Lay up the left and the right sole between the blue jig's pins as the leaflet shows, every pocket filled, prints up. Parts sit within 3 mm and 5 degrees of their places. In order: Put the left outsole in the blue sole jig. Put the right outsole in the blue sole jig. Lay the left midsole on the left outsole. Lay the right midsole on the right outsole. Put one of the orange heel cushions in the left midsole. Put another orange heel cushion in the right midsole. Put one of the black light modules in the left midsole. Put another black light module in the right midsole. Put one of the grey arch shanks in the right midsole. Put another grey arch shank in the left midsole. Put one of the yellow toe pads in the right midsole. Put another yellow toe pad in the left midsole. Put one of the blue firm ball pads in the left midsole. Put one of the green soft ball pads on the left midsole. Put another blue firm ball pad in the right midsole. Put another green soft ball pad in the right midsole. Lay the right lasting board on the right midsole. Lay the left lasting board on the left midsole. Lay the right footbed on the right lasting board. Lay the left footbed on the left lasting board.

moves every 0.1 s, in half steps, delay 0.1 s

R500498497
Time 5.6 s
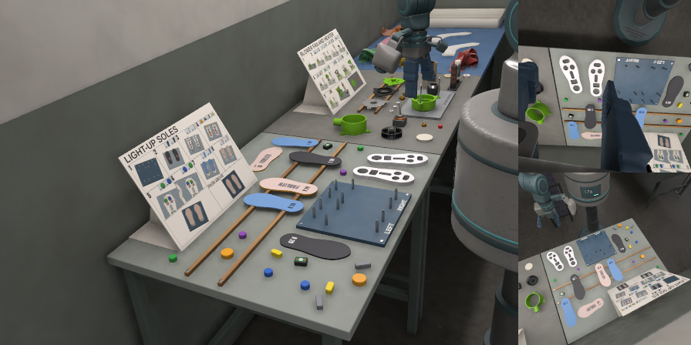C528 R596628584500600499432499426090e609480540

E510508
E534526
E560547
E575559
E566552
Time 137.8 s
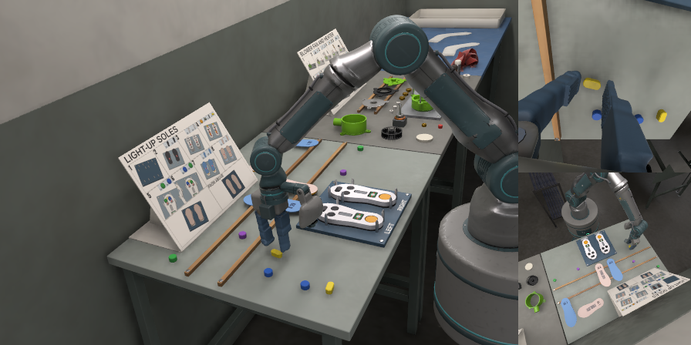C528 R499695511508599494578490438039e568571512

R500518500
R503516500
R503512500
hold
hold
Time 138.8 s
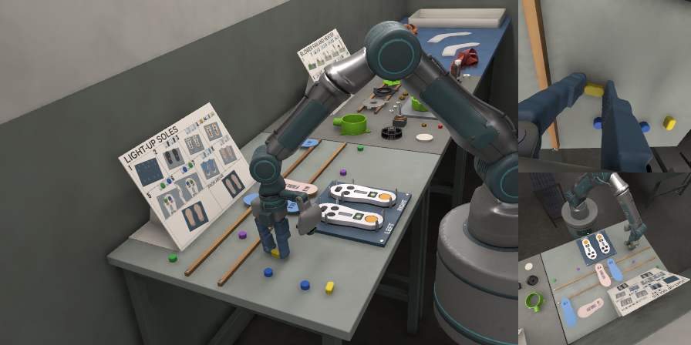C528 R498700512508599494578489438031e565573512

hold
R503472500
R504446502500502500500
R513432513500510500500
R524436530500518500500
R543448558498536501500
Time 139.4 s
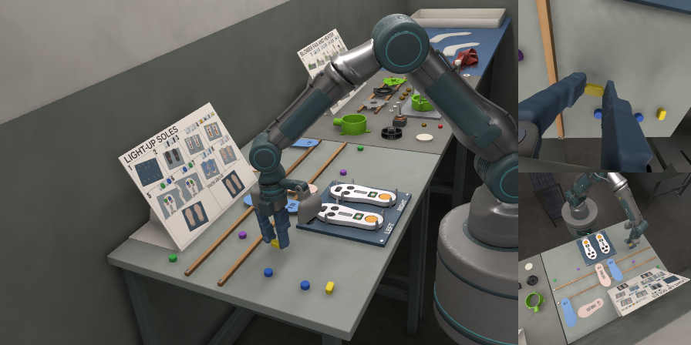C528 R500690514508599493575490434031e573567513

R562464582499554499500
R570480595499562499500
R573492597501562498500
R574498598501562498500
R573498597501564498500
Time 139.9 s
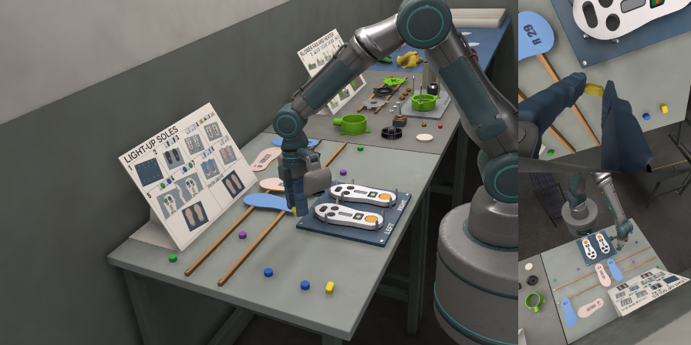C528 R514683534504599489538489408031e585560522

R573498597502564501500
R575498598502562500500
R572500596502560498500
R567504590502558498500
R556512574502548498500
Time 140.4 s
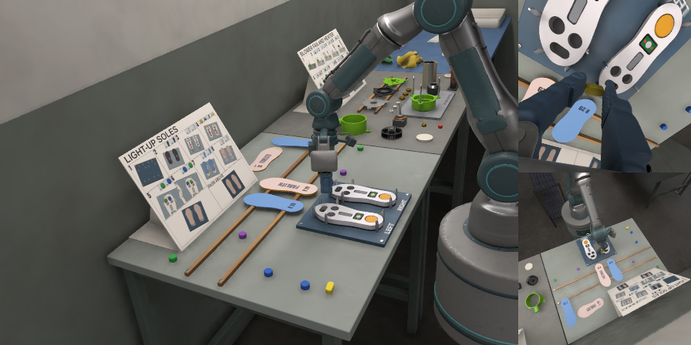C528 R534683560497599489479488403031e597556531

R543516555502538499500
R524520531502522499500
R508520512502508499500
R501512502
hold
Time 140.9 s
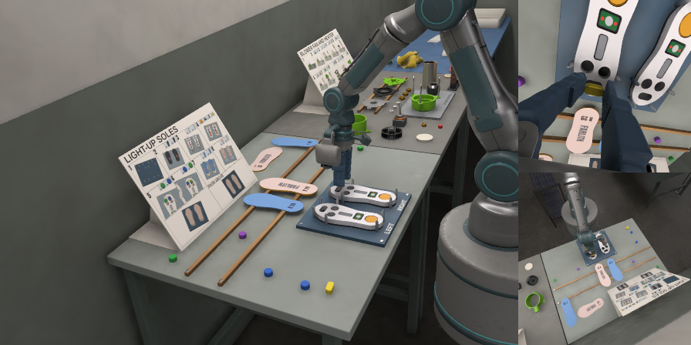C528 R543688573495599490452489413031e599557536

hold
R502498499
hold
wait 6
R498500501
R495504503
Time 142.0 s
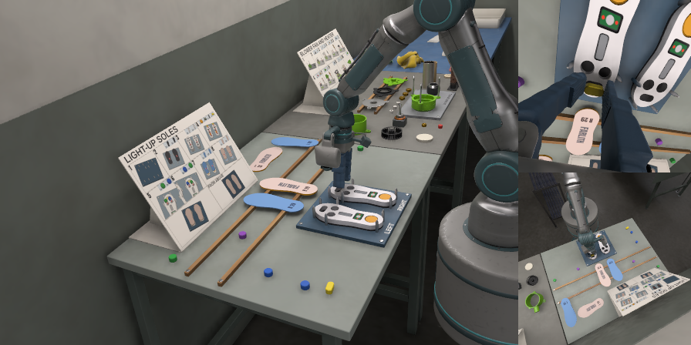C528 R543689573495599490452489413031e599557537

R496506502
R500506500
R502506499
R502506499
R502506499
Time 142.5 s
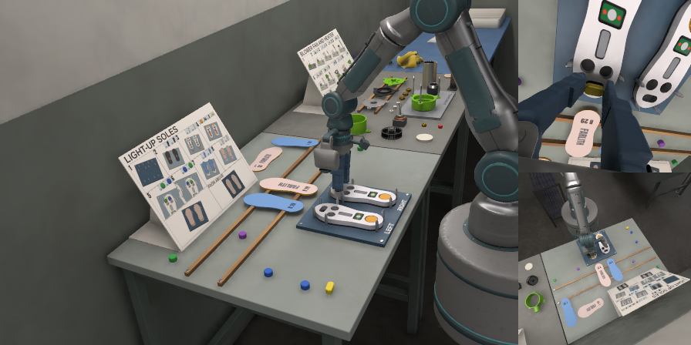C528 R542691574495599490452489413031e597558538

R502506499
R502506499
R501506497
hold
hold
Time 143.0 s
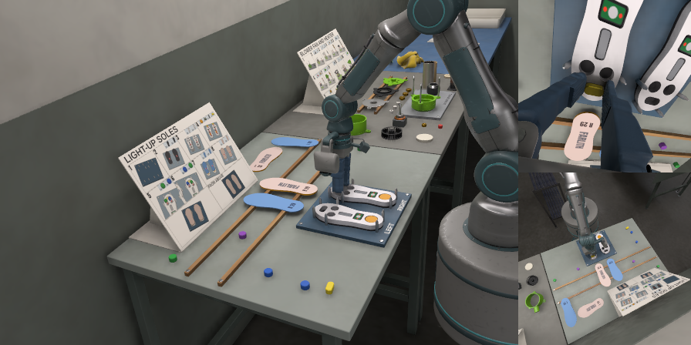C528 R542693573495599490452489413031e596559539

hold
R501498497500500500510
R501496497500500500506
R501496497
hold
hold
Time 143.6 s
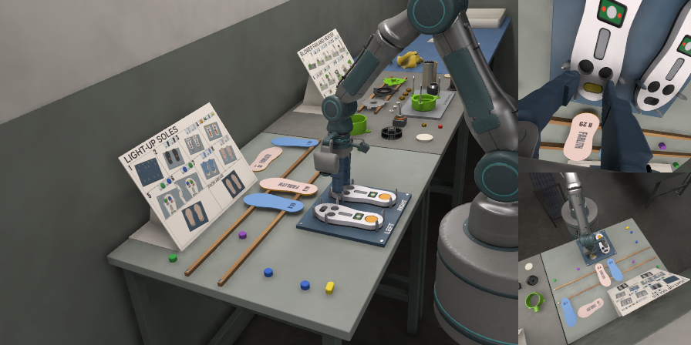C528 R542693573495599490452489413037e596559539

hold
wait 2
R502470499
R501446493500496500500
R497448465498482501500
R492466434496468500493
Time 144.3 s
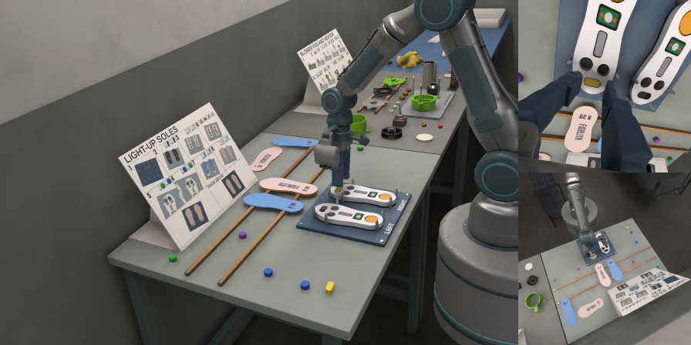C528 R542686572495599490455489412037e599557536

R484480401494452501500
R481488379494440502486
R483494370494436502500
R482496369492434499500
R482498368490434498500
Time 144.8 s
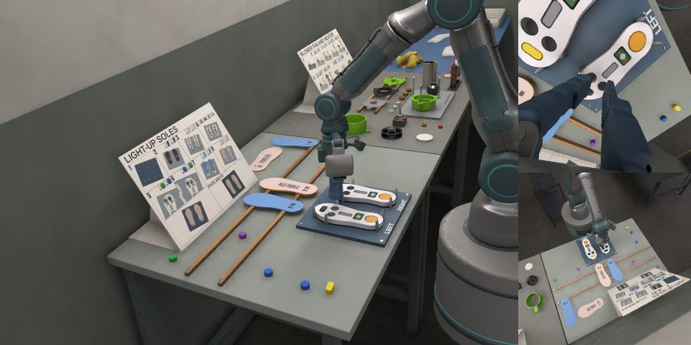C528 R537682543501599485503485401023e601554525

R483500368490436499500
R483498369492436498500
R483498369492434497500
R482498368490434497500
R482500369491436496500
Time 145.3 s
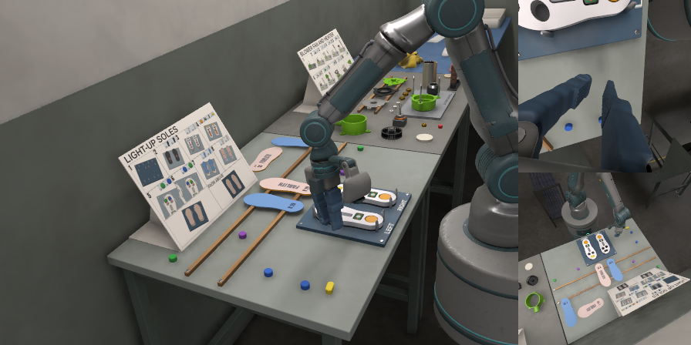C528 R532682507514598484560479423023e595555513

R483508374494438495500
R484520380493442495500
R488538406495454496500
R493550438496468497500
R496544467497484499500
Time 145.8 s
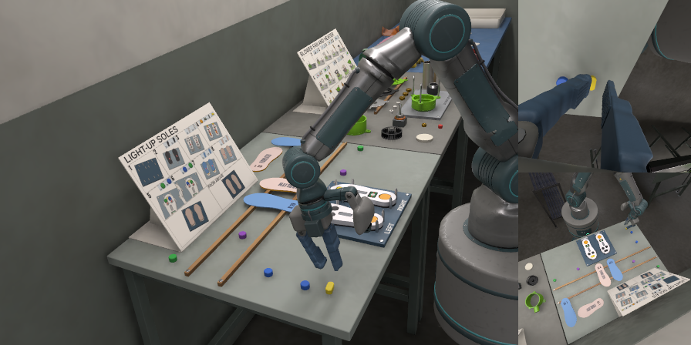C528 R528688477526596490589473463023e582561499

R499530487
R501514497
R502504499498500501500
hold
hold
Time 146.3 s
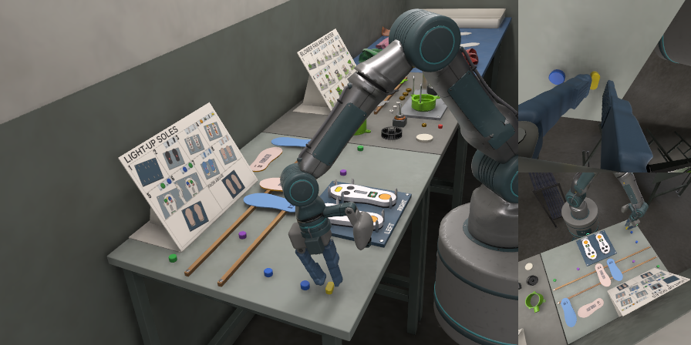C528 R527694474527596490590472467023e576566496

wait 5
R499504503501500502500
R495510504
R497516503
R499520503
R501518502
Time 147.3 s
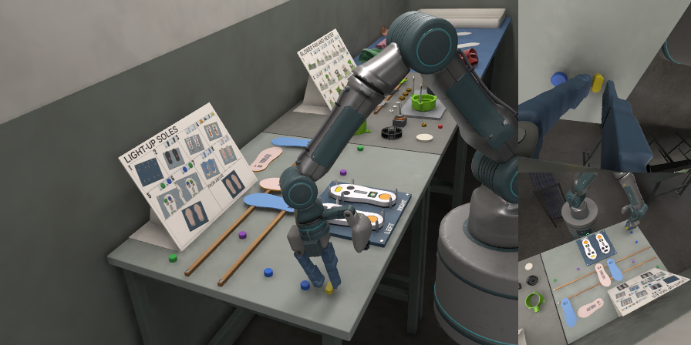C528 R526697475526596490590472467023e575567496

R503512501
hold
hold
R502498499501502502488
hold
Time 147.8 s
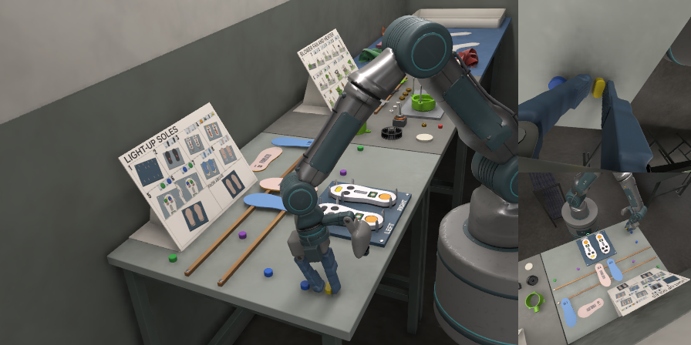C528 R526700475526596490590472467023e573568496

R502496499500500500500
hold
hold
hold
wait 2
R503472501
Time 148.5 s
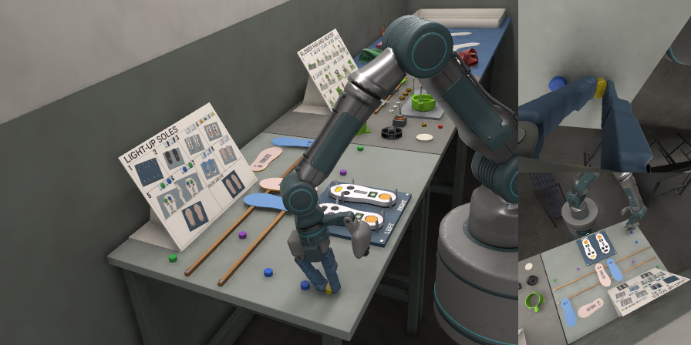C528 R526700475526596490590473466014e573568495

R503446503
R504434518
R505436537500502500500
R505450571500504500500
R509466602500506500500
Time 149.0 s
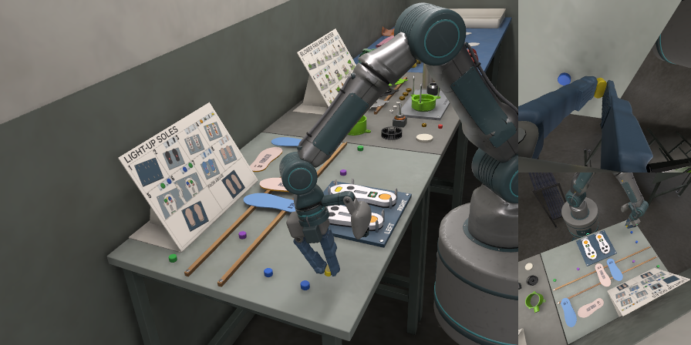C528 R526688479525596490590473466014e580563499

R509480617500506500500
R510492621502506499500
R510498622504506498500
R510498622504506498500
R510498620502506499500
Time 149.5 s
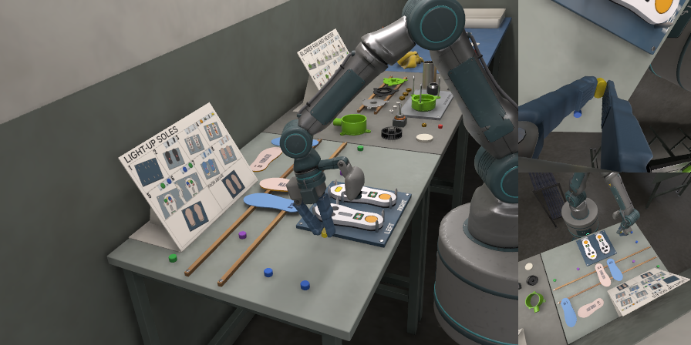C528 R528683510525596488588472461014e585560512

R510500621503506501500
R510502617503508501500
R509504609
R508510593504504498500
R506518571504504498500
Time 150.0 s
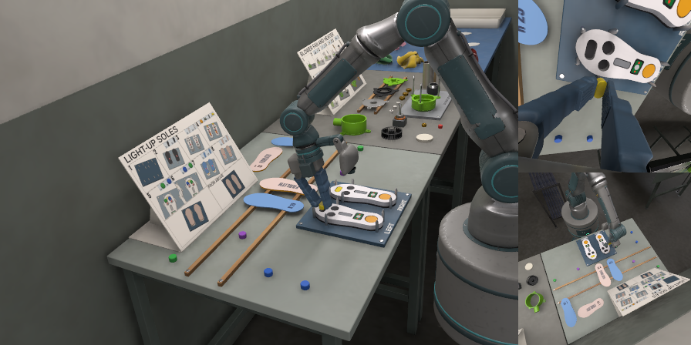C528 R530684541524596486585472455014e584561526

R503520539503502501500
R503520514
R503512501
hold
hold
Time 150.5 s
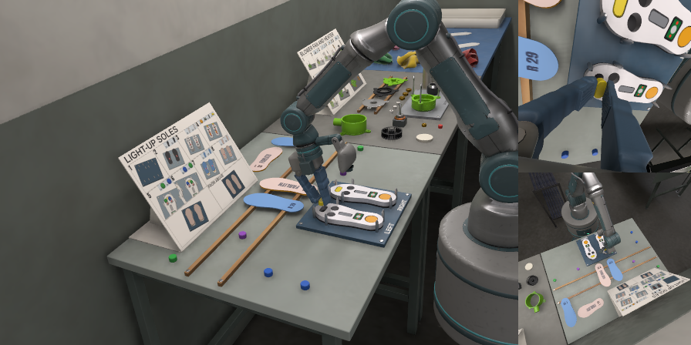C528 R530689551524596487584473453014e582564531

hold
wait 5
R503500501497502495500
R504502500491504484500
R504506500489504485500
R504506500493502492500
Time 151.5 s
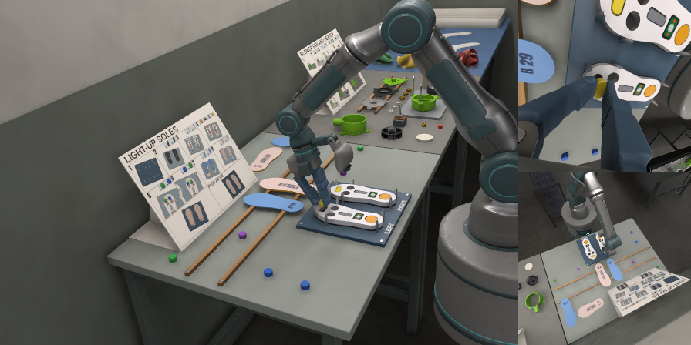C528 R531689551530594482581465453014e579566533

R504504500
R502506499
R502508499
R503506501
R503506501
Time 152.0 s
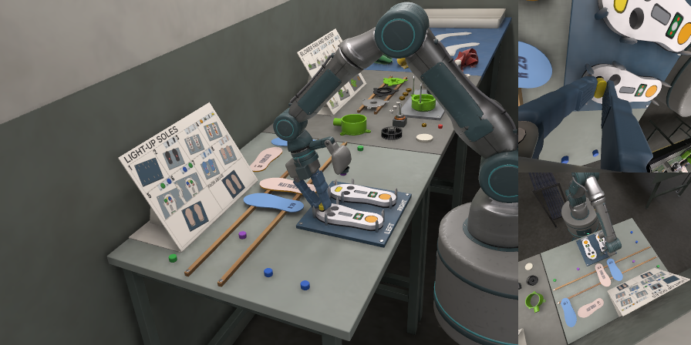C528 R531692551532593480580463453014e576569534

R503506501
R502504499
R503500498
R503500498
hold
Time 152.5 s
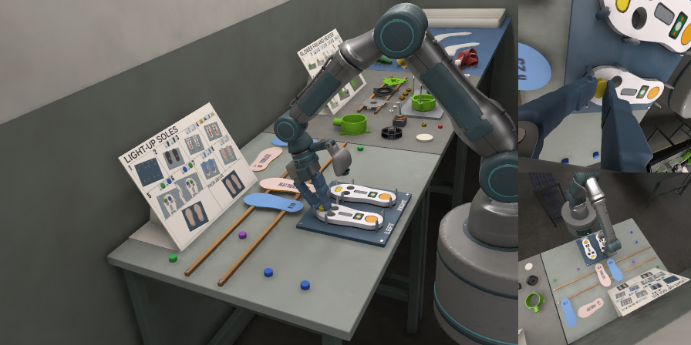C528 R531693551531593481580463453014e575569535

R504498500500500500510
R505494497500500500507
R505492497
hold
hold
hold
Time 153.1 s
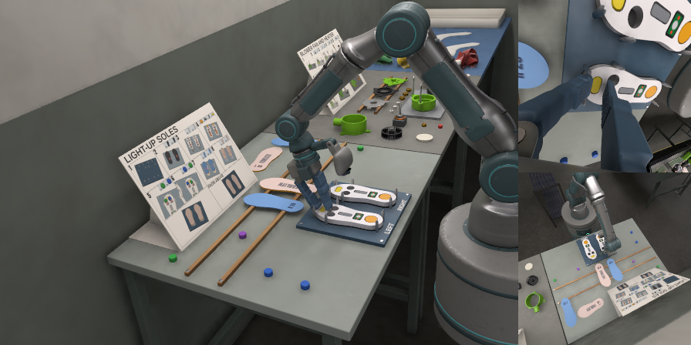C528 R532692551531593481580463453021e576568534

hold
hold
R501472502
R498448497
R487444473501502502500
R468456445502502503504
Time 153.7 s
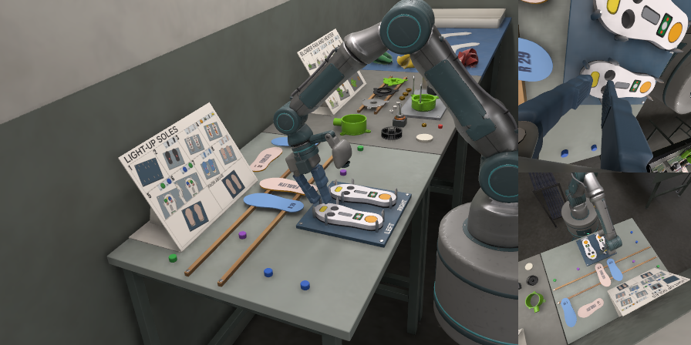C528 R531685550531593481580463453021e579567533

R445472419504502507500
R431484399505504509508
R427494390505506509500
R427498388505506511500
R428498389505506511500
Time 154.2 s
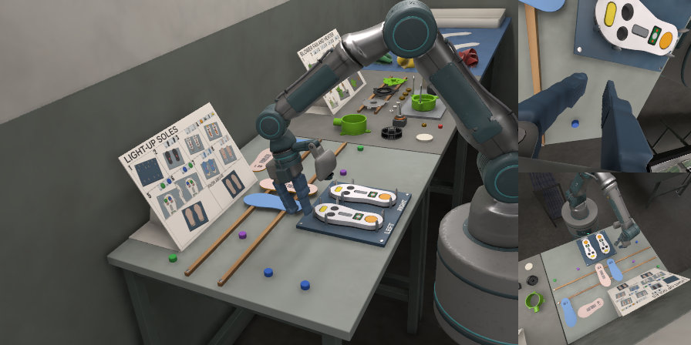C528 R514681525525596485581471448029e576565521

R427500390504504509500
R427512392504504509500
R434528400504506509500
R451546424503504508500
R469556451500502507500
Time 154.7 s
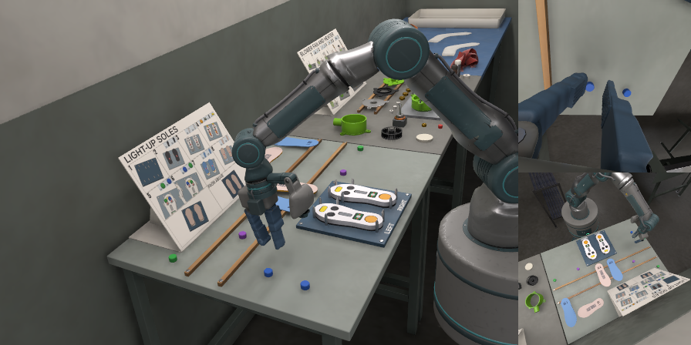C528 R494685497517598490580480444029e567572508

R486550476
R495534493
R502516499
hold
hold
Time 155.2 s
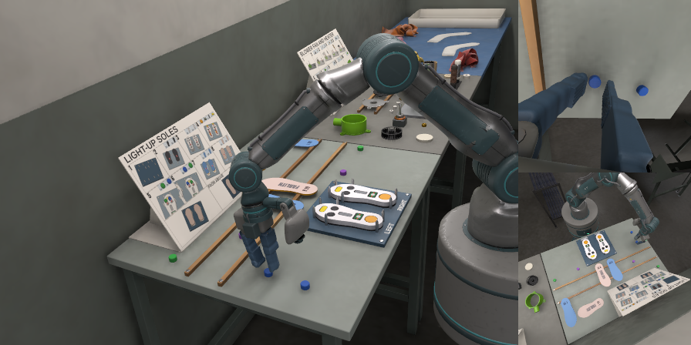C528 R491695492515598490580482443029e561578504

hold
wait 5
R498504501
R497512502
R498516504
R500516503
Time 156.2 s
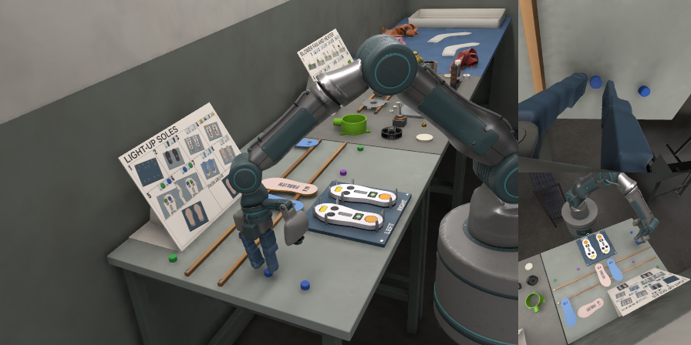C528 R491696492515598489580482443029e560579504

R501514502
R503510500
R503504500
hold
hold
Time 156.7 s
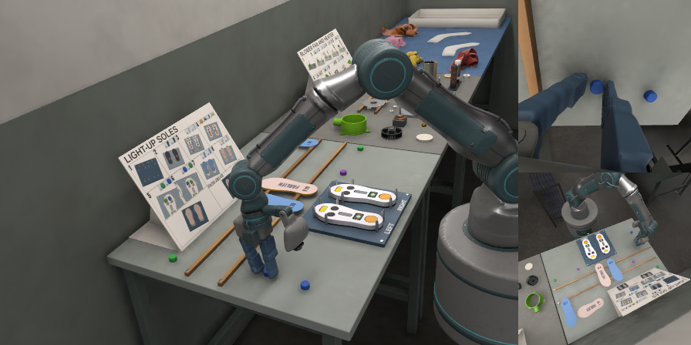C528 R490700493515598489580482443029e558580504

R503498500503500500488
hold
R502496499500500500500
hold
R503498500
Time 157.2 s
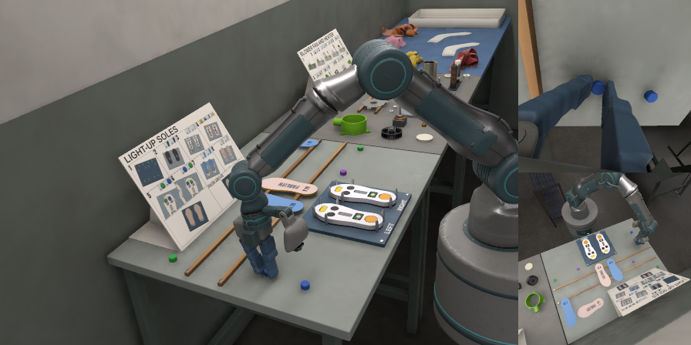C528 R490700493515598490580482443020e558580504

hold
R503498500500500500496
hold
hold
R502470499
R506444501
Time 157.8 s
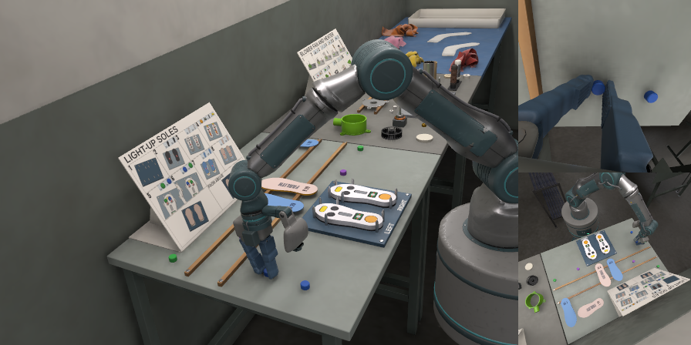C528 R490701493515598490580482443020e558581504

R514432512
R526436526500502500500
R546448551
R566462575500502500500
R576478588500504500500
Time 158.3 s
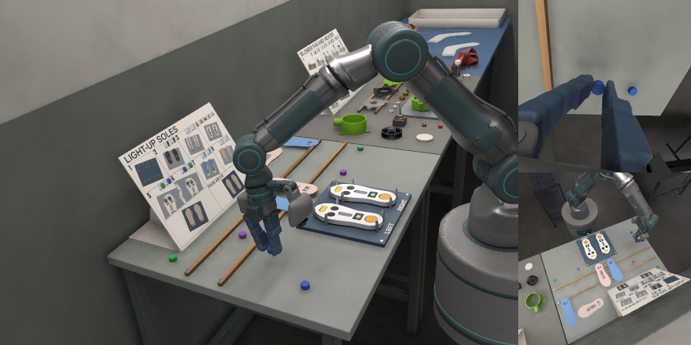C528 R496686499514598490580483442020e568571507

R579490591
R580498590502502499500
R580498590503502498500
R580498593503502498500
R579498591502502499500
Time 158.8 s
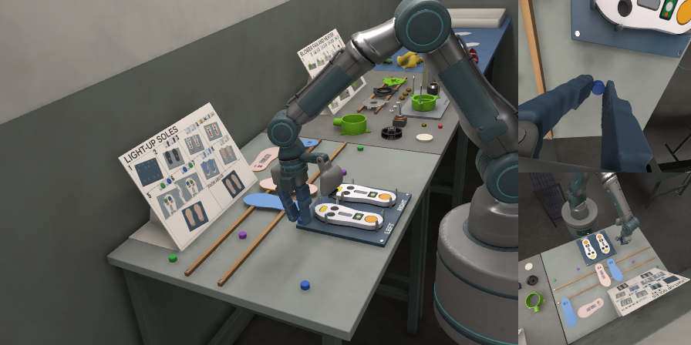C528 R516683523513598489578483440020e582561517

R575502588502504499500
R572504583
R560508570
R548514554502502499500
R528518532
